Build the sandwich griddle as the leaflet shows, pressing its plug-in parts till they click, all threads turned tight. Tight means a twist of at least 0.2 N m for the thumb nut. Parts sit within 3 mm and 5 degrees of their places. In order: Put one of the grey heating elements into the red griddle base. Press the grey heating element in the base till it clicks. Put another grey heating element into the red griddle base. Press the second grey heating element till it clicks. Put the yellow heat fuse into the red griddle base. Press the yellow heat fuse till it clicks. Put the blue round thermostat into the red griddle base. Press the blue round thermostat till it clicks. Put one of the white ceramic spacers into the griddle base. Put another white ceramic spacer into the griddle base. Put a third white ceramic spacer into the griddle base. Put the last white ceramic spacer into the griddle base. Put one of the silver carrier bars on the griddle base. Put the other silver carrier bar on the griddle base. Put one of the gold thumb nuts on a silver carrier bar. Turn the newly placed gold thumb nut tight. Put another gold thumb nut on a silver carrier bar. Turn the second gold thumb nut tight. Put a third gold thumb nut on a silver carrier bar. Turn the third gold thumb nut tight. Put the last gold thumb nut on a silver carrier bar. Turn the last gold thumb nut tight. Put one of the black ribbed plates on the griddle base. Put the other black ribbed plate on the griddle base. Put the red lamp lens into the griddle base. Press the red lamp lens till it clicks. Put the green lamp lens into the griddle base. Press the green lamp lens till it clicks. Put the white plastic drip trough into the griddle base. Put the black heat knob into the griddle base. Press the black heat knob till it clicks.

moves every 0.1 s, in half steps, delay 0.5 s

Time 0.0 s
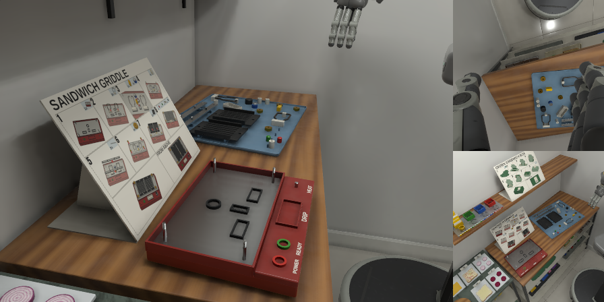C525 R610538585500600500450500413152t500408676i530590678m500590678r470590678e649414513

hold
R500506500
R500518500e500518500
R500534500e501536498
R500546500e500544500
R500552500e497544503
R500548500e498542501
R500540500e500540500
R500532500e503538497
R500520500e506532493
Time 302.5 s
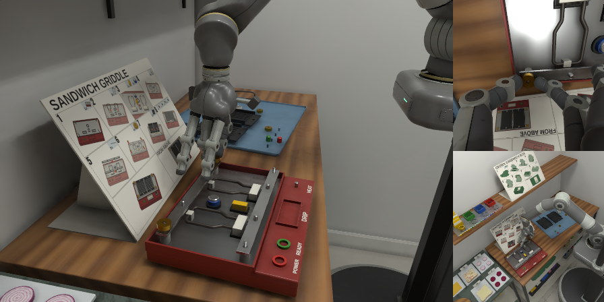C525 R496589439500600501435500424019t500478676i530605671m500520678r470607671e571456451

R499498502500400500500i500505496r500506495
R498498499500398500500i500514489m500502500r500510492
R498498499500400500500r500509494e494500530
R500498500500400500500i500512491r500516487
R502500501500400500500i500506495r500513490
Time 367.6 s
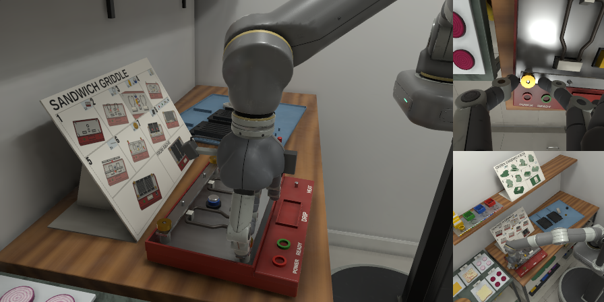C525 R511589364500600499505501600031t500472676i530623658m500526678r470620661e592474400

R499500502500398500500
R499498502499396502500
R500498500499396502500e484494523
R500500500500396500500
R500500500500396500500
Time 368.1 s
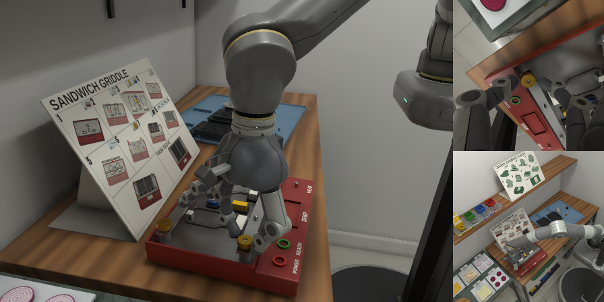C525 R511589364500600499413500549031t500472676i530625657m500526678r470620661e585470408

R499500502500398500500
R501500502500398500500
R502500501499396502500
R500500500499396502500
R500500500500398500500
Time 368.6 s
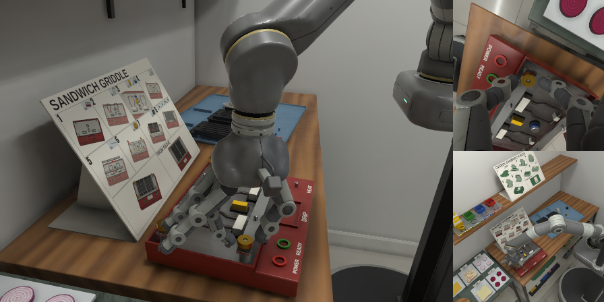C525 R511588364500600499407499462031t500472676i530625657m500526678r470620661e580468415

R500500500500396500500
R500500500499396502500
R500500500499396502500
R500500500501398502500
R499500502501398502500e486504515
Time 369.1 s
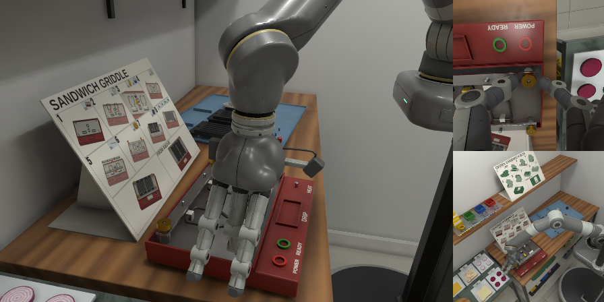C525 R511588364500600499481499402031t500472676i530625657m500526678r470620661e574468423

R502500501500396500500
R502500501500396500500
R498502501500398500500t500505500m500494500
R500502500499396502500
R500500500499420502500t500505500m500494500
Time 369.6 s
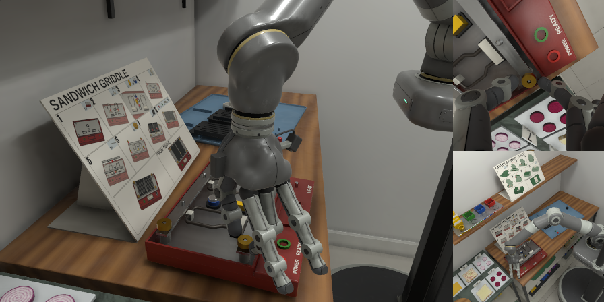C525 R511589364499600499579500438031t500472676i530625657m500526678r470620661e569470429

R500498500500466500500t500505500m500499500
R500500500t500502500m500496499r500504496
Rt500505498i500496503m500490496r500502498
R502500501500526500500t500508497i500493506m500484494r500498502
R500500500500568500500t500509496i500493506m500483493r500495504
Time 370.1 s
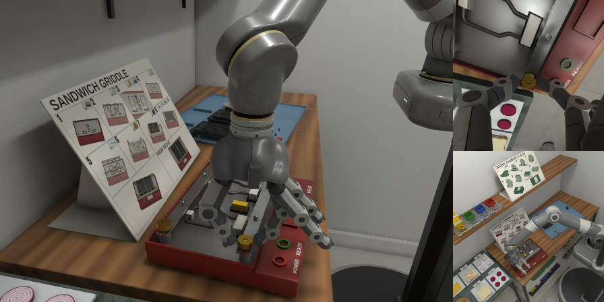C525 R511589364500600499598501522023t500475676i530625657m500522679r470620661e564472434

R500500500500596500500t500510496i500492506m500483494r500493505
R500498500501604498500i500492506r500493505
R500498500501604498500i500492506r500493505
R500500500500604500500i500492505r500492505
R500500500500604500500i500492505r500495503e521492475
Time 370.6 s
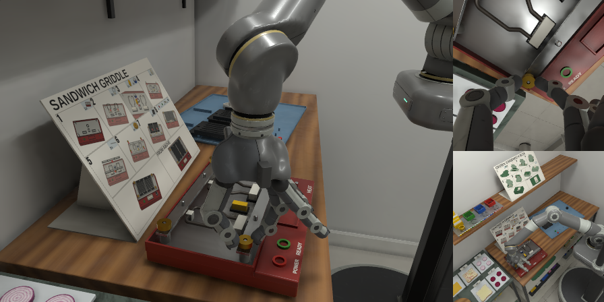C525 R511589364500600499599500515019t500478676i530620661m500520678r470618663e565472433

R499498502501602498500i500492505r500497502
R498498501501602498500i500492505r500496502
R498500501500604500500
R499498502500604500500
R499498502500604500500i500499500r500497501
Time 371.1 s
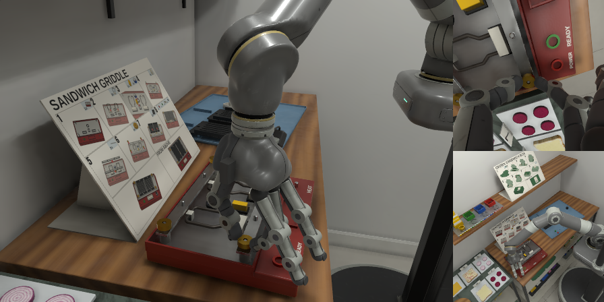C525 R511589364500600499566500425018t500478675i530608670m500520678r470606671e570469427

R499500502500604500500
R499500502498602499500r500497501
R499500502498602499500i500498501r500496502e524500471
R499498502501604498500
R499500502501604498500
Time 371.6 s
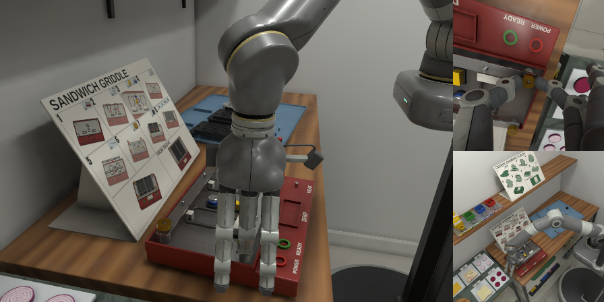C525 R511589364500600499464499407018t500478675i530599675m500520678r470601674e575468420

R499500504500604500500
R499498504500604500500
R501500502501602498500
R501500502501604498500
R501500502500604500500
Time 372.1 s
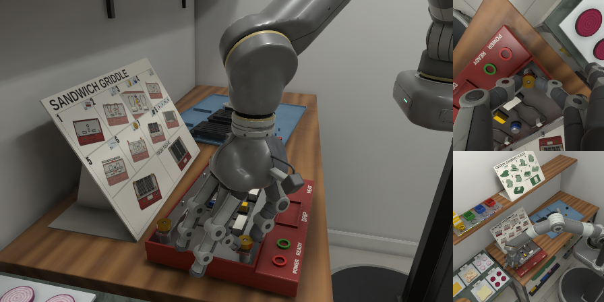C525 R511589364500600499405500470018t500478675i530597676m500520678r470596676e581469413

R501500502500604500500
R501498502501602498500
R501498502501602498500
R502500501500604500500
R502500501500604500500t500505498m500492497
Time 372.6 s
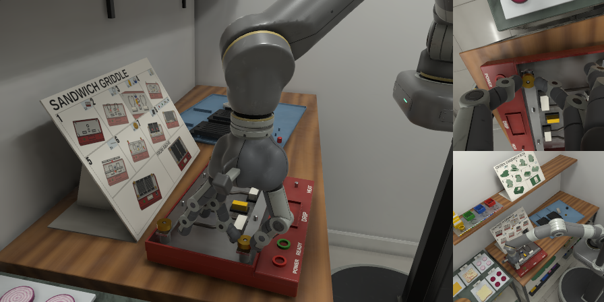C525 R511589364500600499423501564018t500478675i530597676m500519678r470595676e587471406

R500498500501602498500t500501500m500499500e525524469
R500498500501580498500t500499500m500501500
R500500500500538500500t500498500m500503500
Rt500496500m500503500
Rt500494500i500508496m500505500r500508496
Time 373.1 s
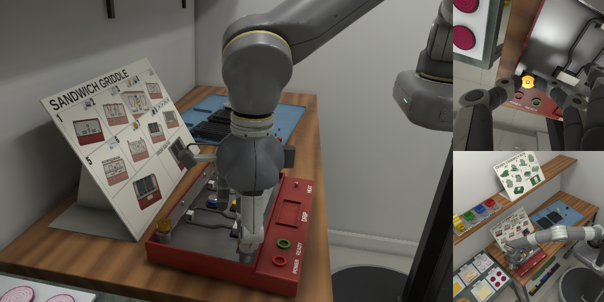C525 R511589364500600499512501599018t500478675i530597676m500519678r470595676e593475399

Ri500516490r500517491
Rt500498500i500516490r500517490
R500498500500476500500i500516489r500514491
R500498500500434500500i500513490r500507495
R499498502499404502500i500510492r500508494
